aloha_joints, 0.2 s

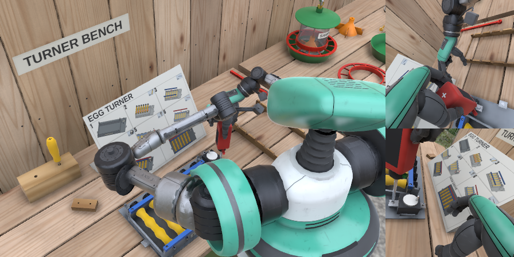R joints 62 25 -61 54 106 -67 -65, 566 -75 99, -9 21 -97, 20 96 19, 69, tips 15 5 124, 24 89 126, 6 88 125, -10 41 66, -21 39 60. L joints 76 36 -79 121 47 -79 60, 427 -6 212, 1 0 -100, -92 40 -2, 35, tips 21 -20 125, 24 -72 126, 6 -69 125, -10 -43 56, -22 -42 51. Torso joints 356. Base. Camera -401 447 1123, 66 -28 -70, -38 -93 1
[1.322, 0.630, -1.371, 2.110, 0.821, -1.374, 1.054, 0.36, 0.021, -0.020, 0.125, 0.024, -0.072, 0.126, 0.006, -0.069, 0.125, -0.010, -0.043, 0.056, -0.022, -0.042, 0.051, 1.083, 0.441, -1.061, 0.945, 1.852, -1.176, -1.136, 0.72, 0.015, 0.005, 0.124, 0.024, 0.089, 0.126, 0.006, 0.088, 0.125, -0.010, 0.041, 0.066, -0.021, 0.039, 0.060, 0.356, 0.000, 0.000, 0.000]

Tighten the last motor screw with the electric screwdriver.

[1.334, 0.635, -1.355, 2.117, 0.848, -1.377, 1.033, 0.21, 0.011, -0.068, 0.102, 0.021, -0.047, 0.118, 0.006, -0.049, 0.117, -0.010, -0.043, 0.055, -0.022, -0.042, 0.051, 1.080, 0.445, -1.061, 0.955, 1.851, -1.173, -1.131, 0.72, 0.015, 0.005, 0.124, 0.024, 0.089, 0.126, 0.006, 0.088, 0.125, -0.010, 0.041, 0.067, -0.021, 0.039, 0.060, 0.356, 0.000, 0.000, 0.000]
